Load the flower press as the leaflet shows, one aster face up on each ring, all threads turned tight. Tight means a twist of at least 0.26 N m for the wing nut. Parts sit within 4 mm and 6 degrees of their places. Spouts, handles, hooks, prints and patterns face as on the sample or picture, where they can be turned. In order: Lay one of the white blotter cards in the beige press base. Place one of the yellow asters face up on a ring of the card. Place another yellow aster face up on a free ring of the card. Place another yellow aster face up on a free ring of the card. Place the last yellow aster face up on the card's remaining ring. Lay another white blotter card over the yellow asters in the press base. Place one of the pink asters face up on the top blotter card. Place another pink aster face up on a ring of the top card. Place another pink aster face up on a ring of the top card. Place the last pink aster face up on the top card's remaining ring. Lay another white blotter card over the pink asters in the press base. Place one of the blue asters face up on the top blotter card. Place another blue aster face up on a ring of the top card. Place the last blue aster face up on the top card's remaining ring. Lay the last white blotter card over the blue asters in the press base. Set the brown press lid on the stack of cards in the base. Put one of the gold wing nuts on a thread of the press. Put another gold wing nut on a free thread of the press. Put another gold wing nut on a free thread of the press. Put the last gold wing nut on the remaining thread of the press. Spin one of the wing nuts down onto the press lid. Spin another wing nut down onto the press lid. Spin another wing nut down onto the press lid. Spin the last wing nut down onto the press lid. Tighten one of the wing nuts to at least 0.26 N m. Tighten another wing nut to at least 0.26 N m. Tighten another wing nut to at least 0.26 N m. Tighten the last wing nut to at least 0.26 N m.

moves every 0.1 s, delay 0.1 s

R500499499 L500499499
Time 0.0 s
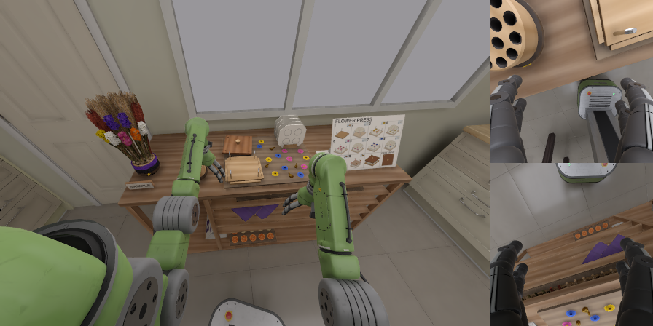C544 R558645330500600500403500525126t518426647i518574647m482574647r482426647e554610258 L457645379500600500597500475126t518574647i518426647m482426647r482574647e456600304

R500497499 L500496499
R500490499e500491501 L500490499e500491501
R501481499e500483501 L500481499e500483501
R501475498e500476501 L501474498e500477501
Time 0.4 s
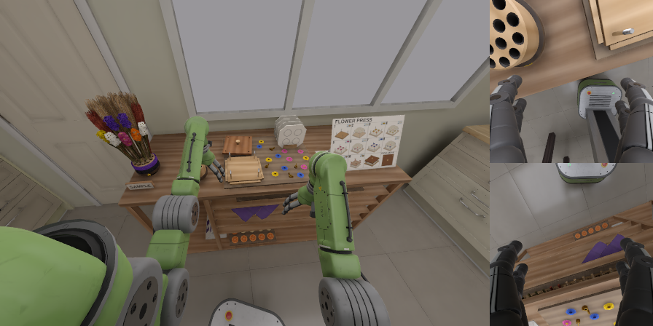C544 R558644330500600500403500525126t518426647i518574647m482574647r482426647e553610258 L457644379500600500597500475126t518574647i518426647m482426647r482574647e456601304

R501474498e500475501 L501473498e500475501
R500474498e500475501 L501474498e500475501
R500476499e500477502 L500477499e500477501
R500482499e500482501 L500482499e500481501
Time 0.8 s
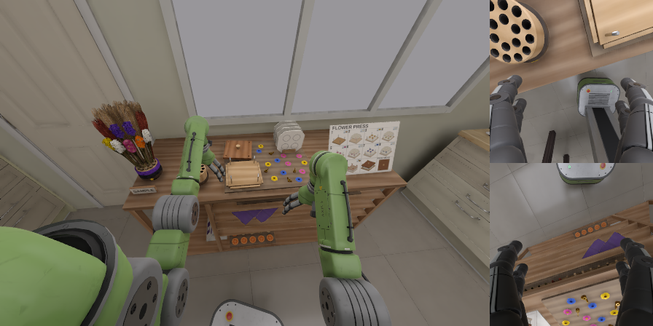C544 R558643330500600500403500525126t518426647i518574647m482574647r482426647e554609258 L457643379500600500597500475126t518574647i518426647m482426647r482574647e456600304

R500491499e500490500 L500491499e500488500
Re500497501 Le500496501
Re500500501 Le500500500
hold
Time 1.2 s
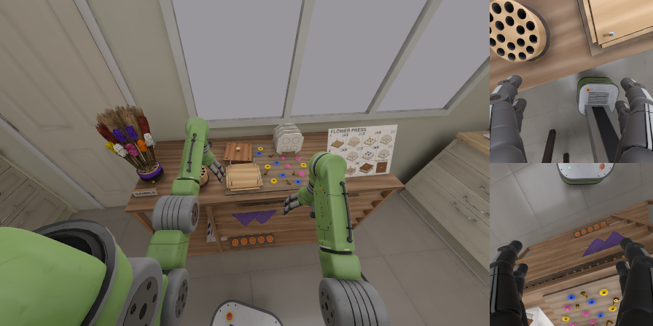C544 R558644330500600500403500525126t518426647i518574647m482574647r482426647e554609258 L457644379500600500597500475126t518574647i518426647m482426647r482574647e456599304

hold
R506500497500502500500 L505497499500503500500t500498500i500502500m500502500r500498500
R512500495500504500500 L512496500500507500500t500493500i500507500m500507500r500493500
R524501492500507500500 L523495501500513500500t500488500i500512500m500512500r500488500
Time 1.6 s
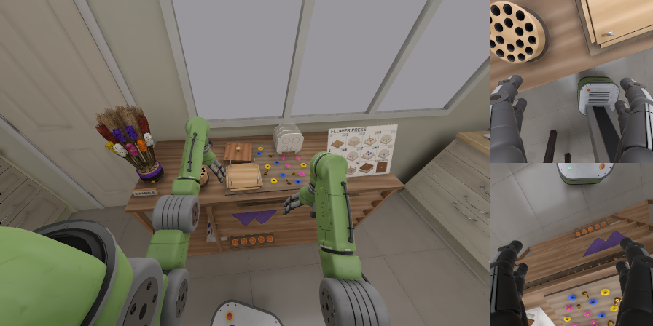C544 R559644330500600500403500526126t518426647i518574647m482574647r482426647e554609258 L457644379500600500596500473126t518574647i518426647m482426647r482574647e457599304

R534502490500509500500 L533494502500518500500t500489500i500511500m500511500r500489500
R543502488500512500500 L543492504500523500500t500491500i500511500m500511500r500489500
R548503486500514500500 L549491505499527500500t500494500i500511500m500511500r500489500
R551504484500515500500 L552491506499529500500t500495500i500511500m500511500r500489500
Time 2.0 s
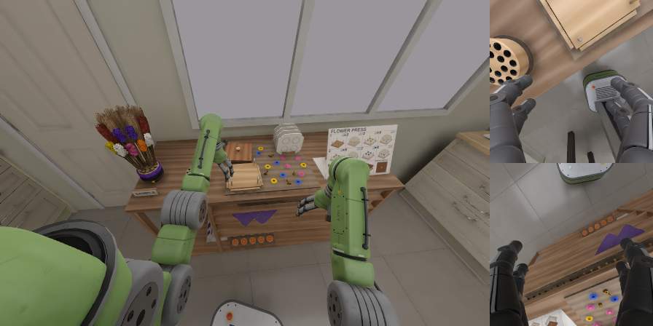C544 R574645326500600500409500541126t518426647i518574647m482574647r482426647e557610256 L472641381500600499585500447102t518559647i518441647m482441647r482559647e462598306

R551504482500516500500 L551492506499529499500t500495500i500511500m500511500r500489500
R549503478500516499500 L551494505499529499500t500494500i500511500m500511500r500489500
R547503475500516499500 L551495505500529499500t500492500i500511500m500511500r500489500
R545503471500515499500 L551496505500529499500t500492500i500512500m500512500r500488500
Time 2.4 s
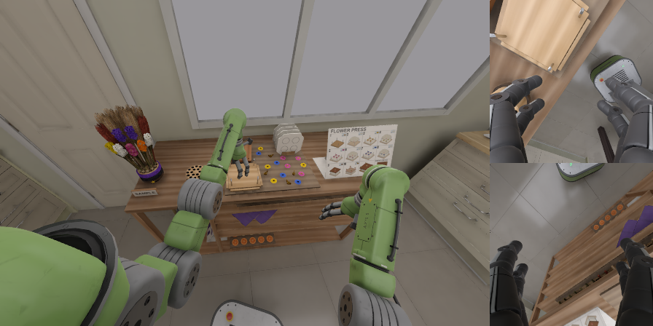C544 R594647318499600500420499560126t518426647i518574647m482574647r482426647e562611253 L494639384499600497555498417082t518552647i518455647m482455647r482545647e471593312

R545503469500515499500 L550498505500528499500t500491500i500512500m500512500r500488500
R544503467500516499500 L551499505500529499500t500491500i500512500m500512500r500488500
R542504466500516499500 L550499505499528498500t500491500i500512500m500512500r500488500
R538504464499516499500 L545499505499525498500t500490500i500512500m500512500r500487500
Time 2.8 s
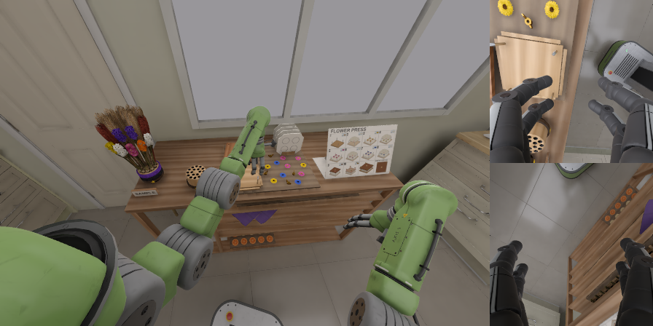C544 R613648306499600501436499577126t518426647i518574647m482574647r482426647e567613249 L515638387499600497517497401057t518541647i518468647m482468647r482532647e483590318

R534503462499515500500 L537499504500521498500t500488500i500513500m500513500r500487500
R531503459499515500500 L525499502501515499500t500488500i500506500m500506500r500494500
R530503456500516499500 L515498501501510499500t500487500i500506500m500506500r500494500
R529503455500516499500 L506499499t500487500i500504500m500504500
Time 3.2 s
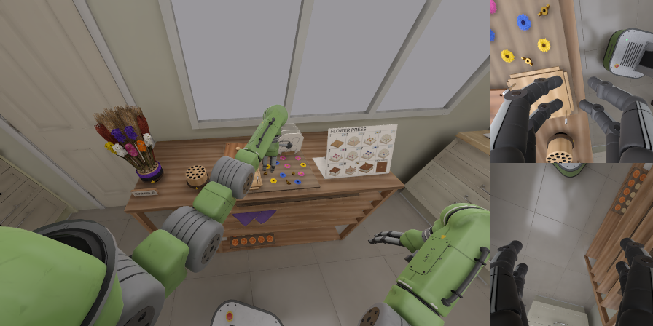C544 R627650289499600500454499589126t518426647i518574647m482574647r482426647e570614245 L529638388499600496489496401031t518527647i518480647m482480647r482519647e492584323

R527503454499516499500 L500499499500502499500t500492497i500514495m500514495r500486495
R523503452499516500500 Lt500498500i500502500m500502500r500498500
R520503451499516500500 L498499499t500498500r500501500
R517503450499516499500e502499487 Li500495502m500495502
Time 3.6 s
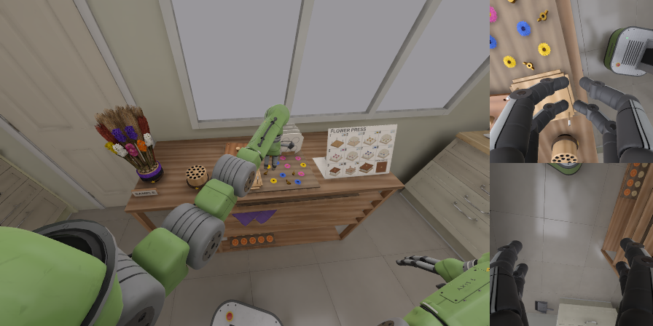C544 R639652270499600501476499597126t518426647i518574647m482574647r482426647e573616240 L530638389499600496486496401014t518518646i518488645m482488645r482512645e493583324

R515503451499515499500e501497488
R513503455500513499500e501497494 Le501508501
R510503461500512500500
R507501472499509500500
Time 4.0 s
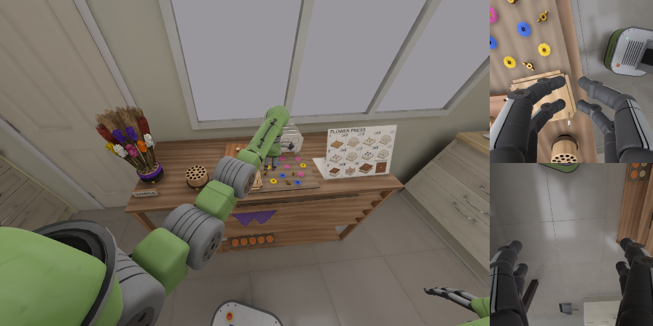C544 R645654251500600501496499600126t518426647i518574647m482574647r482426647e574616235 L530639389499600496486496401016t518516647i518484647m482484647r482516646e493584324

R504499482499505499500
R501500491499502499500
hold
hold
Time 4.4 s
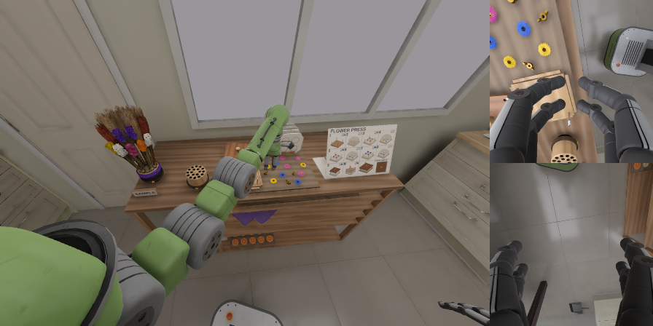C544 R647654245500600500503500600126t518426647i518574647m482574647r482426647e574616233 L530638389499600496486496401016t518516647i518484647m482484647r482516646e493585324

R499499500500500500500
hold
hold
hold
R498498499
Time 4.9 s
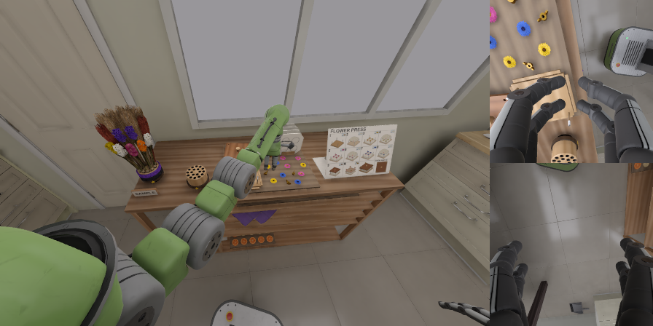C544 R647654245500600500503500600126t518426647i518574647m482574647r482426647e575616233 L530638389499600496486496401016t518516647i518484647m482484647r482516646e493585324

L497499498
hold
R498499499
hold
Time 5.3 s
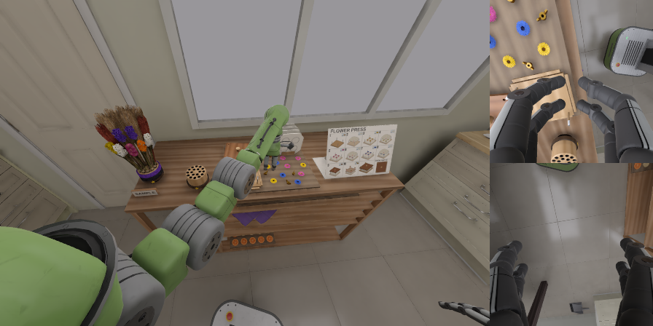C544 R647654245500600500503500600126t518426647i518574647m482574647r482426647e575616233 L530638388499600496486496401016t518516647i518484647m482484647r482516646e493585324

hold
B501499501
B506495502
B513489505
B520483507
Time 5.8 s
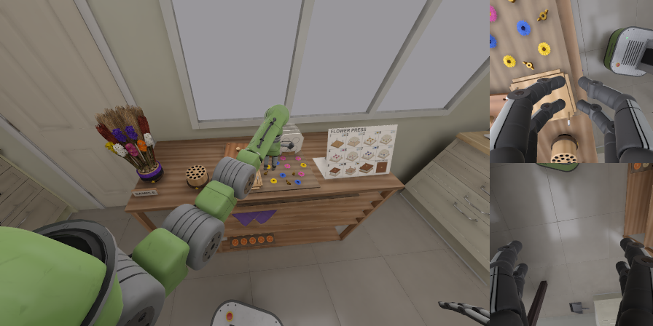C544 R647654245500600500503500600126t518426647i518574647m482574647r482426647e575616234 L530638389500600496486496401016t518516647i518484647m482484647r482516646e494585324

B526477510
B533472512
B539467514
B544464516
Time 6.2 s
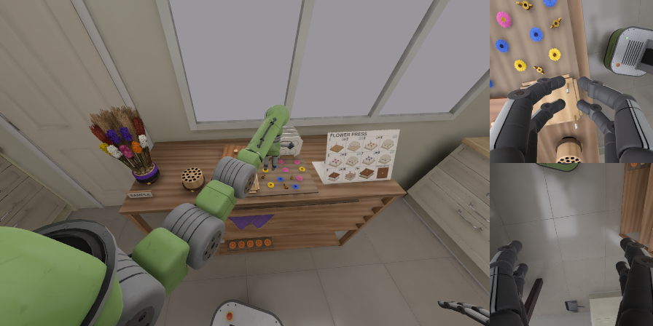C544 R647654245500600500503500600126t518426647i518574647m482574647r482426647e576616234 L530638389500600496486496401016t518516647i518484647m482484647r482516646e494585325

B548460518
B551457519
B554455520
B556454521
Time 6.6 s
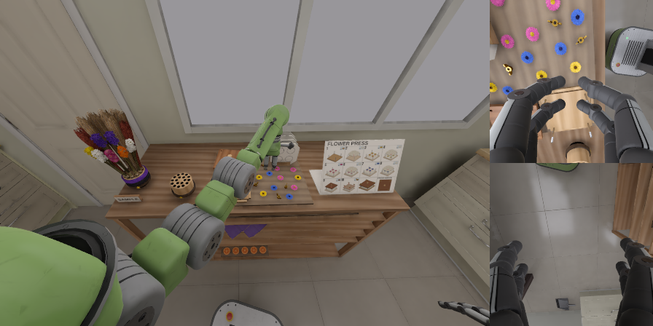C544 R647654245500600500503500600126t518426647i518574647m482574647r482426647e575616233 L530638389500600496486496401016t518516647i518484647m482484647r482516646e494585324

B557453521
B557452521
B555453520
B554455520
